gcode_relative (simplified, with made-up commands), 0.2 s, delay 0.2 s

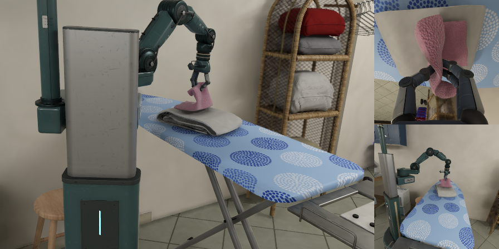R 455 -337 1063, 3 4 -100, 65 76 5, 4, tips 0 -9 119, 10 11 123, -10 9 122. Camera -1167 -163 1385, 95 -8 -29, -6 -100 6

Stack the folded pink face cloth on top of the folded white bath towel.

G91 G1 X-11.4 Y-13.7 Z-16.5 A0.8 B-0.9 C0.2 S0.0
